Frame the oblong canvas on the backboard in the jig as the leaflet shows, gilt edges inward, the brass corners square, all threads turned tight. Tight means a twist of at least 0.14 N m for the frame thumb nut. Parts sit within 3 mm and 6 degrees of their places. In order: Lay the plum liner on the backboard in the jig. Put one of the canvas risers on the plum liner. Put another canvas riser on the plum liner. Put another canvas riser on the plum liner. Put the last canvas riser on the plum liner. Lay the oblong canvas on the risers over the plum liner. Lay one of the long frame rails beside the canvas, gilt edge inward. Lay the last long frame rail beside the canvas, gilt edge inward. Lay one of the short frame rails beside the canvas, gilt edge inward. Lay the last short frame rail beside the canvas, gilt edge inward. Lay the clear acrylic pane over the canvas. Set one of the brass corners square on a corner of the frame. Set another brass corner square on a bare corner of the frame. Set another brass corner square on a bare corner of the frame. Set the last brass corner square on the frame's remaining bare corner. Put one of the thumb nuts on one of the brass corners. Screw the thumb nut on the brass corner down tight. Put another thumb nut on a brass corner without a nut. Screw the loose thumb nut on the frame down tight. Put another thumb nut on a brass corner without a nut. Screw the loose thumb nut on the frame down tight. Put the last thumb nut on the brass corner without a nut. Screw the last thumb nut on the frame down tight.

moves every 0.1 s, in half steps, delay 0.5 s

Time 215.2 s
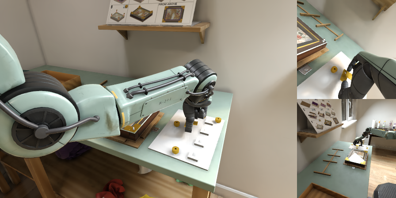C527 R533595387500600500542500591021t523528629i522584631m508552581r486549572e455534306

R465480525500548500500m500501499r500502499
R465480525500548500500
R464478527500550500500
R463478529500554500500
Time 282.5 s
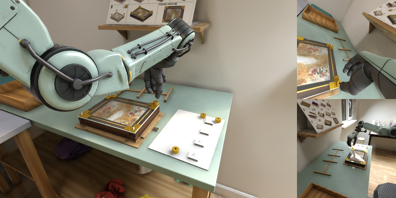C527 R504576412499600502460498592029t520532649i530580650m508580650r487548580e463525322

hold
hold
hold
R500514500
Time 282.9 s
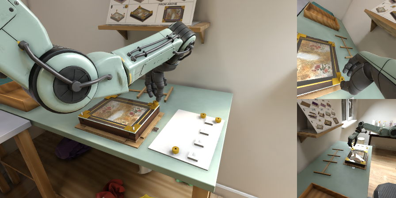C527 R505578411500600501460500592027t520534648i530579650m508579649r487549580e463525322

R500526500
R498528499
R498524499
R500516500
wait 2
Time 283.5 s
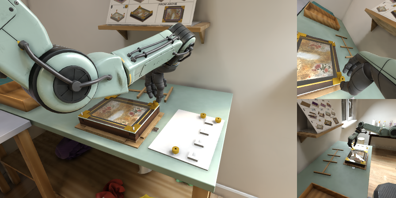C527 R505581411500600500460500592027t520533648i530579650m508580650r487549580e463525322

hold
hold
R502498496497474501500t500498500i500501500m500501500
R503498495497448501500
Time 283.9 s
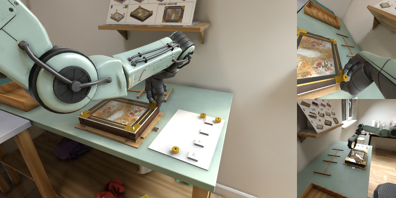C527 R505585411500600501460500592027t520533648i530579650m508580650r487549580e463525322

R505496498500440500500
R504496502500442500500
R501494503500448500500
R496496503500454500500
R496498504500462500500
R498496504499480502500
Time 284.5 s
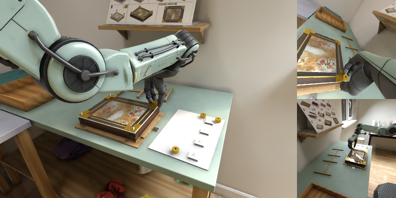C527 R505585410500600500438500579030t520531648i530580650m508580650r487549580e470518329

hold
R501500498500500500500
hold
hold
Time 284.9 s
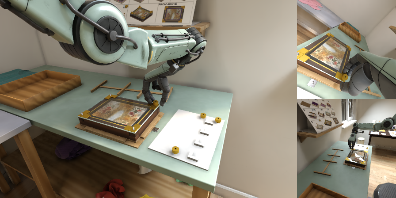C527 R505584410500600500413500549030t520531648i530580650m508581650r487549580e478505339

hold
R500504500
R501506498t500503500i500496500m500496500
R501504498t500504500
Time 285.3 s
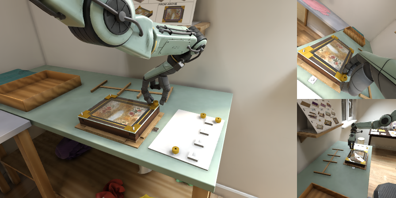C527 R505584411500600500410500544030t520531648i530580650m508581650r487549580e479503340

Ri500495500m500496500
Rt500503500i500495500m500496500
Rt500503500i500495500m500496500
Ri500495500m500495500
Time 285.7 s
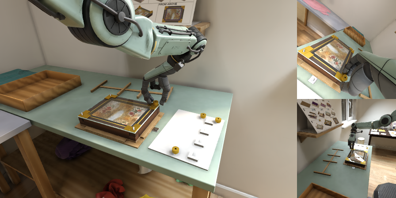C527 R504584411500600500410500545030t520531648i530580650m508581650r487549580e479503340

Rt500503500i500499500m500495500
Rt500503501m500495500
Rt500503501i500501500m500501500
Rt500503499i500496499m500498499r500500499
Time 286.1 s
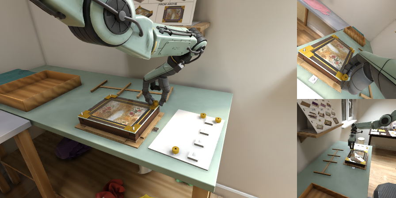C527 R505585411500600500411500545019t520536648i531574650m508575650r487549580e479503341

R501502498500502500500t501512496i499492498m500493497r500500497
R501502498500518500500t502519493i498488496m499488495r500500496
R502500496500536500500t501515495i498491497m499491496r500500496
R502498496500544500500t501517494i498490496m500490495r500500497
